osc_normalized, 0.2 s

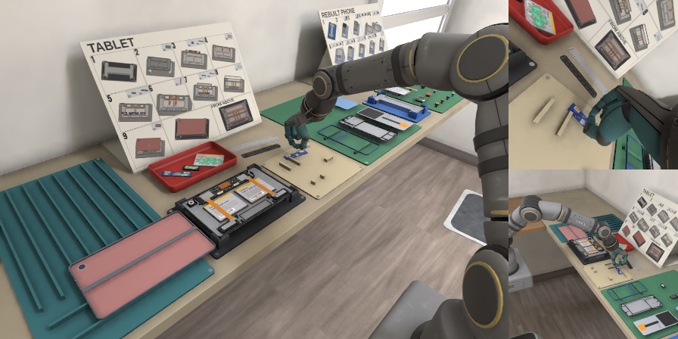R 555 -240 875, -14 -5 -99, 97 -19 -13, 0, tips 15 33 90, 16 43 91, 6 37 57. Base. Camera 123 352 1303, 58 -59 -57, -69 -72 4

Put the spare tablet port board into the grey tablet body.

[-0.023, -0.005, -0.034, 0.062, -0.055, -0.041, 1.00, 0.000, -0.028, 0.007, 0.000, 0.035, 0.006, 0.000, 0.000, 0.013, 0.000, 0.000, 0.000]
